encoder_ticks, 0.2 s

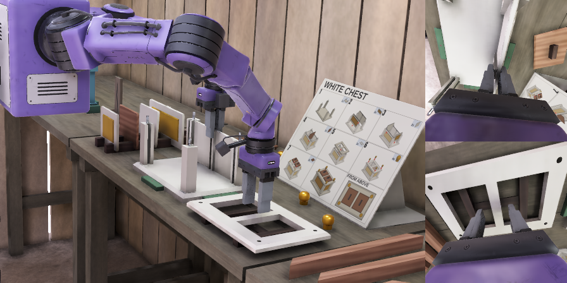R joints 110 65 42 107 -71 -69 55, 454 -348 881, 0 0 -100, -3 100 0, 52. L joints 88 15 80 77 -61 -95 3, 535 15 949, 0 0 -100, 100 3 0, 15. Torso joints 819. Base. Camera -353 -1617 1417, 46 85 -26, 88 -47 5
3301,2791,2524,3262,1239,1259,2675,52,3046,2218,2963,2926,1353,962,2081,15,819,0,0,2048

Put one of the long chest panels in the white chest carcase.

3301,2791,2524,3261,1239,1259,2675,52,3045,2217,2962,2924,1352,963,2080,42,819,0,0,2048
